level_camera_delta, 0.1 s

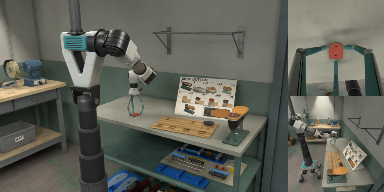R -89 683 1929, 0 100 0, 30 0 -95, 68, tips 0 -40 200, 35 20 200, -35 20 199. Base. Camera 1501, -1 27 96, 100 3 0

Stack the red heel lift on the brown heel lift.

R501504501500500500499t500500500i500500500m500500500 B500500500
